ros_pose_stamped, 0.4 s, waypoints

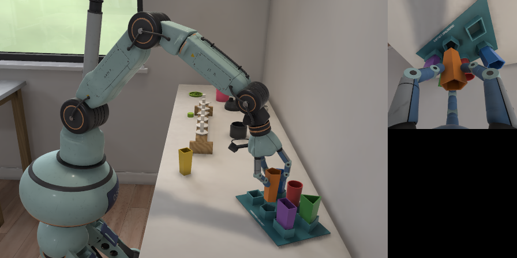R 567 -202 139, 31 -2 -95, 67 72 20, 37, tips 0 -26 146, 23 13 146, -23 14 146. Base. Camera 347 -1156 673, -1 93 -38, 100 3 3
pose: {position: {x: 0.5666, y: -0.2024, z: 0.1392}, orientation: {x: 0.374, y: 0.914, z: 0.048, w: 0.151}}
gripper: {position: 0.0369}
thumb: {thumb_x: 0.0000, thumb_y: -0.0260, thumb_z: 0.1457}
index: {index_x: 0.0231, index_y: 0.0134, index_z: 0.1458}
middle: {middle_x: -0.0230, middle_y: 0.0136, middle_z: 0.1459}
base: {forward: 0.0000, left: 0.0000, turn_left: 0.000}

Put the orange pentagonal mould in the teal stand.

pose: {position: {x: 0.5660, y: -0.2024, z: 0.0961}, orientation: {x: 0.373, y: 0.914, z: 0.049, w: 0.152}}
gripper: {position: 0.0224}
thumb: {thumb_x: 0.0000, thumb_y: -0.0150, thumb_z: 0.1419}
index: {index_x: 0.0071, index_y: 0.0074, index_z: 0.1388}
middle: {middle_x: -0.0070, middle_y: 0.0056, middle_z: 0.1389}
